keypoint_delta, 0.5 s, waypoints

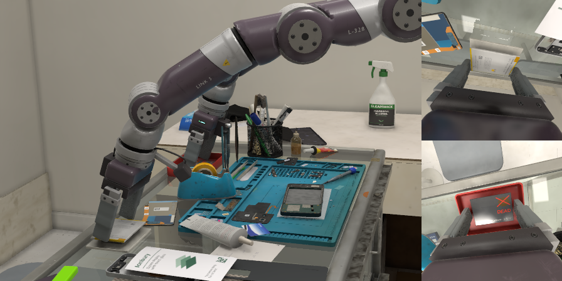R -48 464 1537, -30 95 10, 33 0 94, 94. L -182 454 1146, -32 94 10, -32 0 -95, 90. Base. Camera 486, -1 26 96, 100 3 0

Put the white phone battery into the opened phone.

R499483500502500500501499501 L499489499502500506500498497 B500500500
